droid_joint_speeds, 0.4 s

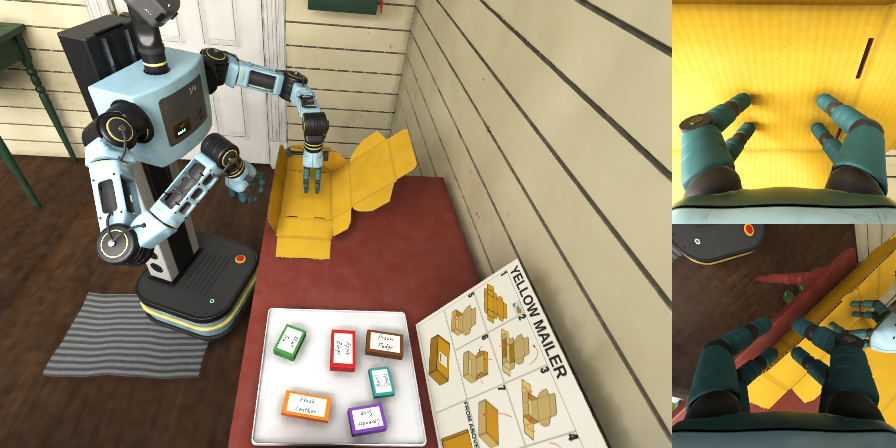R joints 37 45 -31 134 80 -96 -7, 361 -96 885, 7 47 -88, 25 85 47, 19, tips 19 -20 130, 19 16 129, -19 16 129, -19 -15 129. L joints 69 36 -74 100 74 -96 -12, 469 122 797, 0 0 -100, -30 95 0, 67, tips 19 41 131, 19 -42 130, -19 -42 131, -19 40 131. Torso joints 581. Base. Camera 799 -848 1594, -17 70 -69, 95 30 8

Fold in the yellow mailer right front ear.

[-0.02, -0.03, -0.15, -0.82, 0.33, -0.23, -1.54, 0.85, 0.000, 0.008, 0.002, 0.000, 0.000, 0.005, 0.000, 0.000, 0.005, 0.000, -0.003, 0.005, 0.00, 0.00, 0.00, 0.00, 0.00, 0.00, 0.00, 0.38, 0.000, 0.000, 0.000, 0.000, 0.000, 0.000, 0.000, 0.000, 0.000, 0.000, 0.000, 0.000, 0.000, 0.000, 0.000, 0.000]
